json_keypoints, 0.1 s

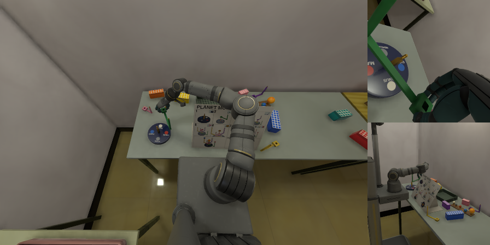R 465 296 138, 19 8 -98, -39 92 0, 25, tips 12 20 104, 17 58 105, 3 58 105. Base. Camera 8 161 752, 52 1 -86, 2 -100 0
{"arm": {"points": [441.8, 286.4, 255.4, 473.4, 274.9, 138.0, 455.9, 316.7, 138.0], "thumb": [12.3, 20.0, 104.2], "index": [17.1, 57.8, 104.9], "middle": [3.0, 57.9, 105.2]}, "base": [0.0, 0.0, 0.000]}

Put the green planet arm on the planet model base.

{"arm": {"points": [425.8, 289.8, 257.8, 455.0, 290.8, 140.4, 437.7, 316.3, 140.4], "thumb": [13.2, 40.0, 98.3], "index": [16.9, 45.3, 101.2], "middle": [3.4, 49.5, 102.5]}, "base": [0.0, -0.1, 0.000]}
